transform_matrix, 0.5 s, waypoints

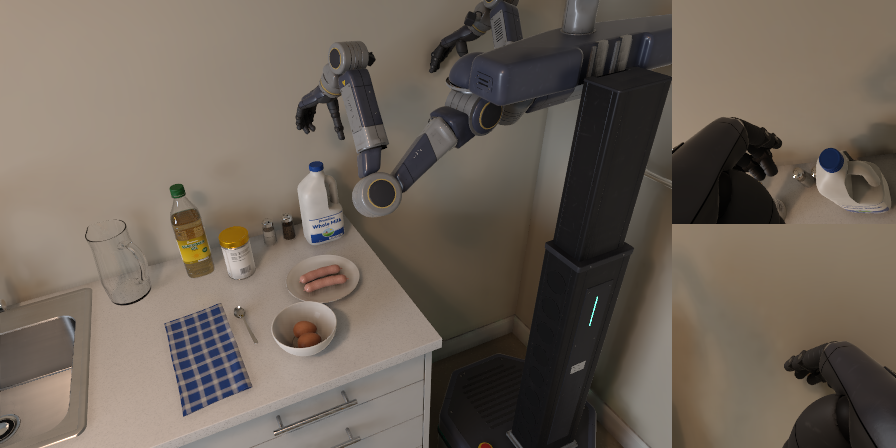R 422 58 417, 2 6 -100, 89 46 5, 96, tips 15 -12 123, 21 106 124, 4 106 125, -13 107 122, -28 104 102. L 314 494 380, 6 -2 -100, -89 -45 -4, 87, tips 15 12 123, 18 -105 124, 4 -75 118, -12 -79 121, -27 -91 108. Camera -809 856 877, 79 -26 -55, -36 -93 -8
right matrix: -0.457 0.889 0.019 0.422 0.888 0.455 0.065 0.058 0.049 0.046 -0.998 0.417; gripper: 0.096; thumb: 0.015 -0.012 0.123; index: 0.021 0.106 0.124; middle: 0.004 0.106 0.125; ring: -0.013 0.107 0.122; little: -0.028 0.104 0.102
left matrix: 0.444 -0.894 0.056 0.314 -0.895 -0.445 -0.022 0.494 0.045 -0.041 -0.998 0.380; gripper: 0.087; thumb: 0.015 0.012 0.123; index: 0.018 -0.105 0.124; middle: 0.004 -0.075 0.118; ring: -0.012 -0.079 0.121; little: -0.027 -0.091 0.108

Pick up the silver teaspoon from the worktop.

right matrix: -0.457 0.889 0.019 0.422 0.888 0.455 0.066 0.058 0.050 0.047 -0.998 0.417
left matrix: 0.443 -0.894 0.057 0.314 -0.895 -0.445 -0.021 0.494 0.045 -0.042 -0.998 0.381; gripper: 0.072; index: 0.016 -0.106 0.124; middle: 0.006 -0.044 0.074; ring: -0.010 -0.040 0.070; little: -0.021 -0.038 0.063
